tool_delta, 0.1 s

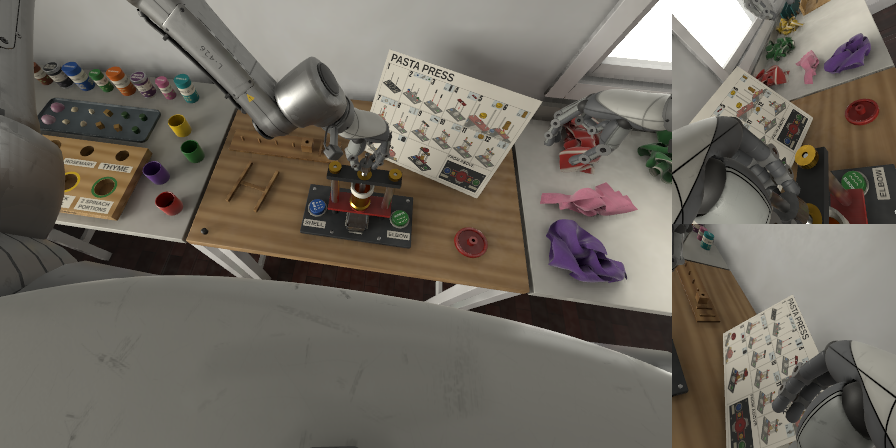R 438 429 349, -1 100 1, -44 -2 90, 37, tips 14 24 134, 25 77 135, 7 78 135, -11 43 71. L 66 509 374, -1 100 -1, -93 -1 -36, 20, tips 15 -32 134, 26 -67 136, 6 -68 135, -12 -46 60. Base. Head 9 66. Camera 1582, 0 91 41, 100 0 0

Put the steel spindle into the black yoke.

R500500500500500500501t500500500i500501500m500501500r500501500 L500501500500500500485t500483495i498510497m500507497r500500500 B500500500
